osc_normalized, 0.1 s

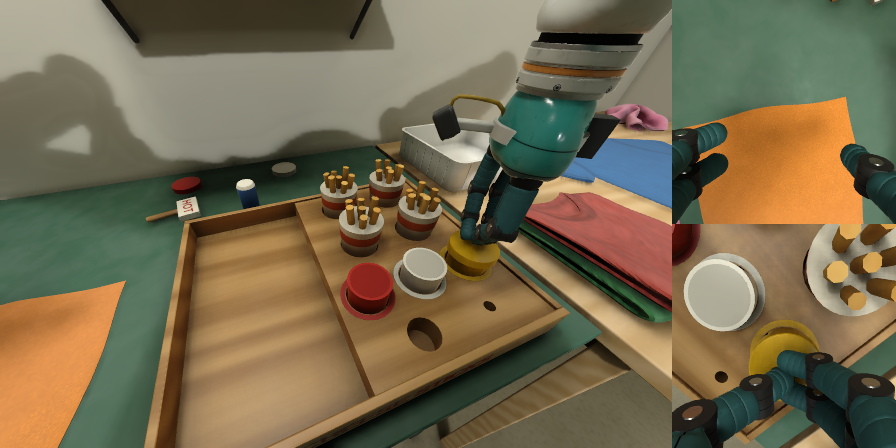R 321 -255 85, 0 0 -100, 78 -62 0, 0, tips 0 -2 143, 12 4 146, -12 3 145. L 458 271 152, 17 -4 -99, -26 -97 0, 77, tips 0 48 145, 12 -46 146, -12 -46 146. Base. Head -20 40. Camera 188 -29 270, 72 -26 -64, -34 -94 0

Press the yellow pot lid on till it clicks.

[0.000, 0.000, -0.016, 0.000, 0.000, 0.000, 1.00, 0.000, 0.000, 0.000, 0.000, 0.000, 0.000, 0.000, 0.000, 0.000, 0.000, 0.000, 0.000, 0.000, 0.000, 0.000, -0.22, 0.000, 0.000, 0.000, 0.000, 0.000, 0.000, 0.000, 0.000, 0.000, 0.000, 0.000, 0.000, 0.000, 0.000]
